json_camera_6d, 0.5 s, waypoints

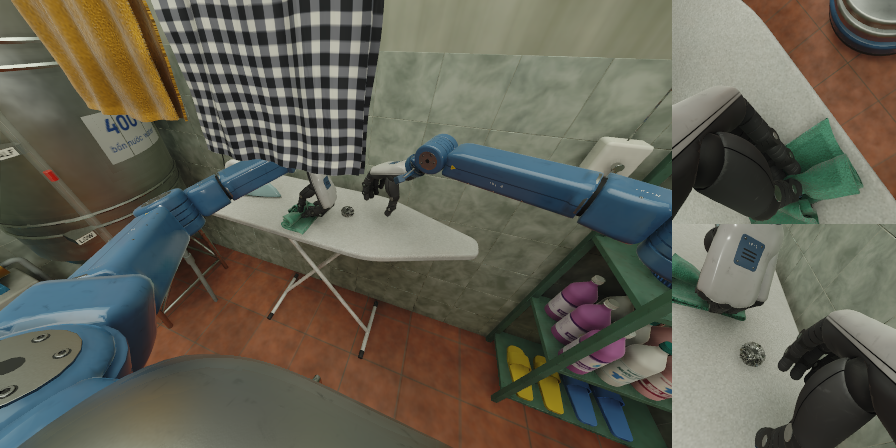R 150 -75 811, -7 70 71, -57 -61 55, 80, tips 21 16 177, 30 117 178, 6 117 178, -18 118 173, -39 121 155. L -116 -43 872, -55 47 70, -74 -65 -15, 2, tips 20 -46 177, 29 -69 178, 6 -69 178, -18 -70 173, -39 -73 155. Camera 1460, 0 -75 -66
{"right": {"position": [0.150, -0.075, 0.811], "rotation": [-0.819, 0.371, -0.437, -0.570, -0.614, 0.547], "gripper": 0.080, "thumb": [0.021, 0.016, 0.177], "index": [0.030, 0.117, 0.178], "middle": [0.006, 0.117, 0.178], "ring": [-0.018, 0.118, 0.173], "little": [-0.039, 0.121, 0.155]}, "left": {"position": [-0.116, -0.043, 0.872], "rotation": [-0.384, 0.599, -0.703, -0.744, -0.651, -0.148], "gripper": 0.002, "thumb": [0.020, -0.046, 0.177], "index": [0.029, -0.069, 0.178], "middle": [0.006, -0.069, 0.178], "ring": [-0.018, -0.070, 0.173], "little": [-0.039, -0.073, 0.155]}}

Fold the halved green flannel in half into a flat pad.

{"right": {"position": [0.150, -0.075, 0.811], "rotation": [-0.821, 0.370, -0.435, -0.568, -0.612, 0.550], "gripper": 0.081, "thumb": [0.021, 0.016, 0.177], "index": [0.030, 0.117, 0.178], "middle": [0.006, 0.117, 0.178], "ring": [-0.018, 0.118, 0.173], "little": [-0.039, 0.121, 0.155]}, "left": {"position": [-0.115, -0.043, 0.872], "rotation": [-0.384, 0.600, -0.702, -0.745, -0.650, -0.148], "gripper": 0.001, "thumb": [0.022, -0.054, 0.175], "index": [0.029, -0.075, 0.178], "middle": [0.006, -0.077, 0.178], "ring": [-0.018, -0.079, 0.173], "little": [-0.039, -0.080, 0.155]}}
